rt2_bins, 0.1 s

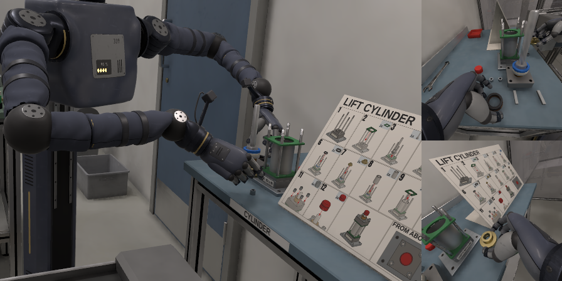R 577 21 64, 20 76 -61, 97 -25 0, 24, tips 15 20 125, 16 72 125, 6 45 63, -10 43 56, -22 41 51. L 454 305 36, -8 -49 -87, -99 17 0, 41, tips 15 -8 124, 15 -85 125, 6 -43 74, -10 -41 66, -22 -39 60. Base. Camera 1055 -956 427, -51 82 -26, 84 54 9

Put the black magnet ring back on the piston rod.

0 128 128 128 128 128 128 233 128 128 128 128 128 128 128 128 128 128 128 128 128 128 128 128 128 125 128 128 128 146 128 128 128 128 128 128 128 128 128 128 128 128 128 128 128 128 128 128
